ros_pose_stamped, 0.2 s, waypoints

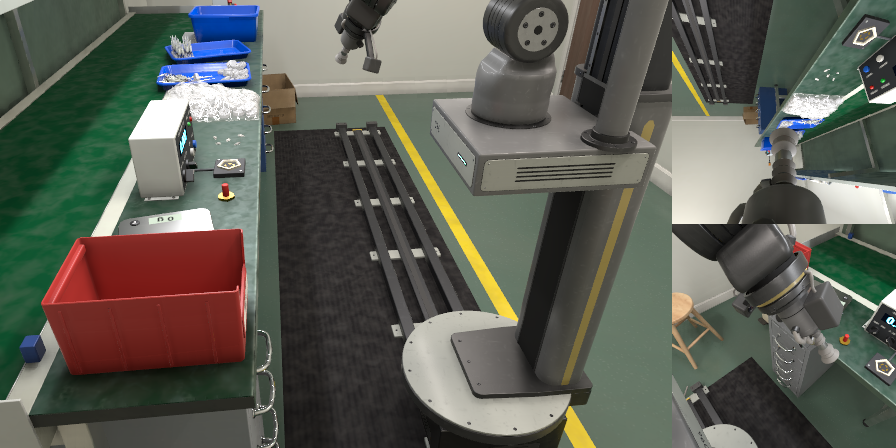R 375 -115 531, 25 -61 -76, 89 45 -7, 40. Base. Camera 505 952 801, -10 -85 -52, -99 11 0
pose: {position: {x: 0.3754, y: -0.1152, z: 0.5311}, orientation: {x: 0.482, y: 0.803, z: -0.210, w: 0.280}}
gripper: {position: 0.0400}
base: {forward: 0.0000, left: 0.0000, turn_left: 0.000}

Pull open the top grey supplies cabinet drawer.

pose: {position: {x: 0.3754, y: -0.1152, z: 0.5137}, orientation: {x: 0.482, y: 0.803, z: -0.210, w: 0.280}}
